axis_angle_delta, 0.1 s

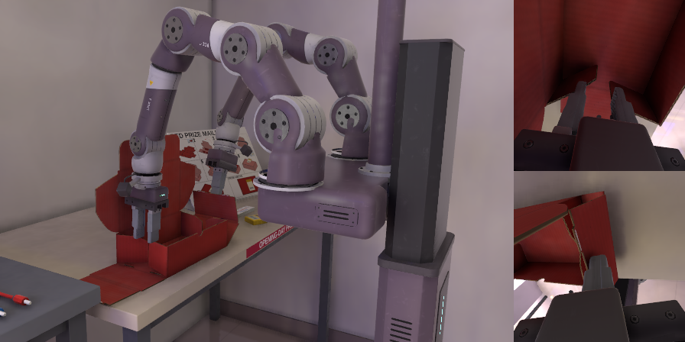R 441 -128 128, -1 33 -95, -1 -95 -33, 0. L 448 155 81, 5 1 -100, -100 1 -5, 35. Base. Camera -293 926 435, 49 -85 -18, -87 -50 2

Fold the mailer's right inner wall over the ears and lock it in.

right position: 0.2 -0.3 -0.2; rotation: 0.20 0.02 0.98 0.5
left position: -0.6 0.2 -1.0; rotation: -0.29 0.16 -0.94 1.6; gripper: 3.5
